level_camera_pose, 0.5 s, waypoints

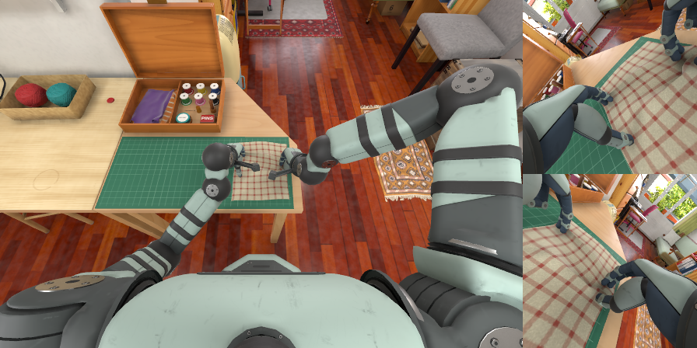R 72 602 343, -21 98 3, 1 -3 100, 18, tips 13 25 104, 19 53 105, 5 59 104, -9 34 54. L -69 600 353, 11 99 -5, -2 -5 -100, 68, tips 13 0 105, 20 -78 105, 5 -83 105, -9 -34 55. Base. Head 0 62. Camera 1367, 0 88 47, 100 0 0
R518651336479598503501497600018t500500500i500500500m500500500r500500500 L483650338511599495498495400068t500500500i500500500m500500500r500500500 B500500500 E500500

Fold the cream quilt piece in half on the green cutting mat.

R518651336479598503501497600017r500500499 L483652339511599502498502400062t500498500i500501500m500507500
